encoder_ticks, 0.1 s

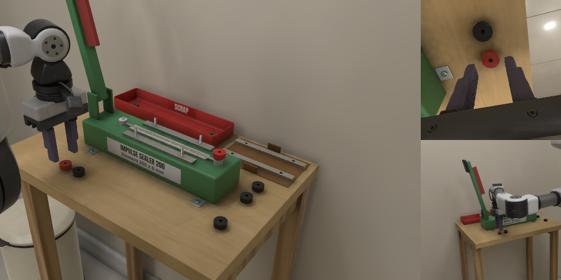R joints -92 89 90 119 91 90 73, 601 230 43, 0 0 -100, -99 17 0, 36. Torso joints 591. Base. Camera 76 -327 487, 79 36 -49, 43 -90 5
1002,3057,3071,3397,3082,3077,2877,36,591,0,0,2048

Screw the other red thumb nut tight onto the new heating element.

1001,3056,3074,3398,3085,3074,2878,36,591,0,0,2048
